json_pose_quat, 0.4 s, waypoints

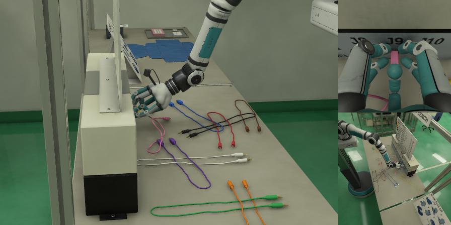R 715 -312 66, 85 3 -53, -41 -58 -70, 29, tips 0 -25 147, 23 -8 147, 13 17 147, 13 -17 93, -19 -7 146. Base. Camera 814 1445 716, -12 -93 -35, -99 13 0
{"arm": {"position": [0.715, -0.312, 0.066], "rotation": [0.234, -0.780, 0.394, -0.427], "gripper": 0.029, "thumb": [0.000, -0.025, 0.147], "index": [0.023, -0.008, 0.147], "middle": [0.013, 0.017, 0.147], "ring": [0.013, -0.017, 0.093], "little": [-0.019, -0.007, 0.146]}, "base": [0.000, 0.000, 0.000]}

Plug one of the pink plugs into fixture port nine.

{"arm": {"position": [0.702, -0.312, 0.065], "rotation": [0.196, -0.805, 0.410, -0.381], "middle": [0.012, 0.017, 0.147], "ring": [0.013, -0.017, 0.094], "little": [-0.018, -0.006, 0.146]}}
